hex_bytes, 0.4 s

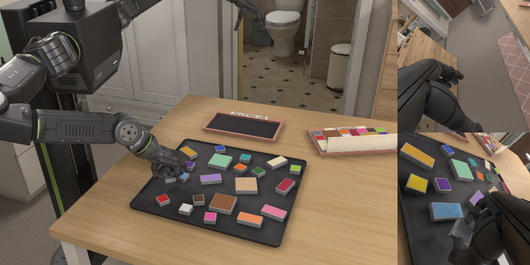R -105 618 824, 0 100 0, 97 0 26, 13, tips 14 21 90, 14 57 91, 5 37 56, -8 33 51, -18 33 45. L 170 404 1447, 0 100 0, -100 0 3, 81, tips 13 10 103, 18 -89 104, 3 -90 105, -11 -90 102, -24 -88 86. Base. Camera 1496, -2 50 86, 100 5 0

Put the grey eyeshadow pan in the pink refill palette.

B35A547307E27FF9AFFFF8008008008008008008008017ED8017FE7F17FC8037EA800800800800800800000800800800800800800800800800800800800800800800800800800
